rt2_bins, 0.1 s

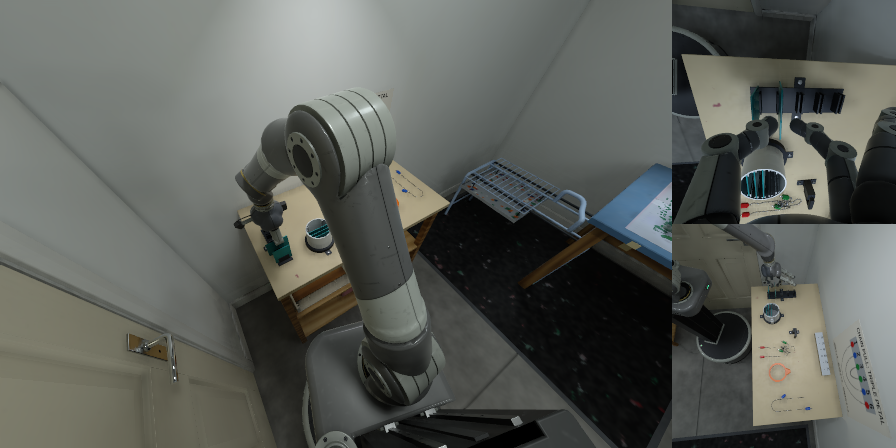R 547 233 119, 11 4 -99, 95 29 12, 15, tips 0 -20 176, 30 122 159, 0 18 178, -30 125 157. Camera 14 138 777, 62 -16 -77, -25 -97 0

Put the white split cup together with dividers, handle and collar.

0 128 128 126 128 128 128 230 128 128 128 128 128 128 128 128 128 128 128 128
